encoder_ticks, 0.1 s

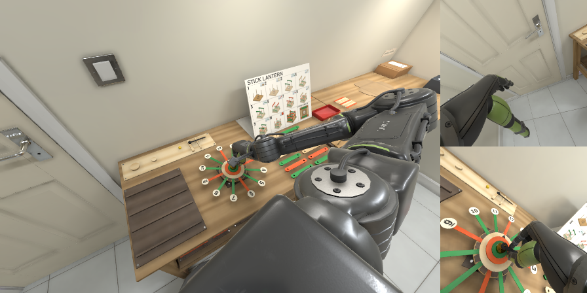R joints 62 93 -100 135 15 -52 90, 339 -374 62, 6 -1 -100, 96 -27 6, 0, tips 15 35 124, 16 55 125, 7 44 65, -10 42 57, -22 41 52. L joints -25 73 70 114 86 -99 8, 324 493 344, 0 0 -100, -100 0 0, 96, tips 15 12 123, 21 -106 124, 4 -106 125, -13 -107 122, -28 -104 102. Torso joints 445. Base. Head -41 48. Camera 80 -51 607, 51 -44 -74, -66 -75 0
2755,3110,905,3579,2220,1452,3071,0,15,35,124,16,55,125,7,44,65,-10,42,57,-22,41,52,1766,2884,2841,3340,3022,917,2139,96,15,12,123,21,-106,124,4,-106,125,-13,-107,122,-28,-104,102,445,0,0,2048,1581,2593

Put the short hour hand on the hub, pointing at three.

2754,3110,904,3578,2218,1453,3073,0,15,43,122,17,48,123,7,44,64,-11,43,57,-21,41,52,1766,2884,2841,3340,3022,917,2139,96,15,12,123,21,-106,124,4,-106,125,-13,-107,122,-28,-104,102,445,0,0,2048,1581,2593
